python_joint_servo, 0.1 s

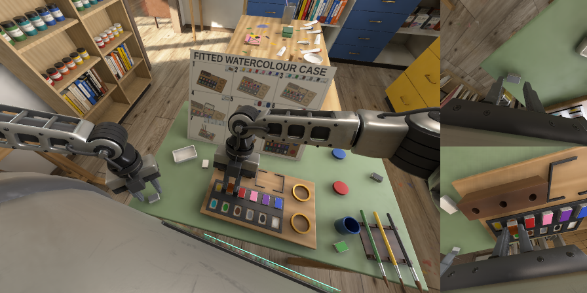R joints 75 3 -104 89 -83 78 -99, 280 54 48, -37 -2 -93, 6 -100 0, 19. L joints 76 87 -122 140 -115 60 -78, 181 270 40, -15 -15 -98, 72 -69 0, 42. Torso joints 469. Base. Head 20 56. Camera 107 24 510, 53 19 -83, 34 -94 0
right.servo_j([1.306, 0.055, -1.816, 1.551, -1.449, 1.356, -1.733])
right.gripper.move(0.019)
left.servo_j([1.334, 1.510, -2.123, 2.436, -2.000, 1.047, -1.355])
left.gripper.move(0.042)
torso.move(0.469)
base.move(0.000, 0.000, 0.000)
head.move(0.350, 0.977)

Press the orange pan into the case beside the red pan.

right.servo_j([1.292, 0.055, -1.827, 1.541, -1.460, 1.345, -1.740])
right.gripper.move(0.000)
head.move(0.347, 0.976)
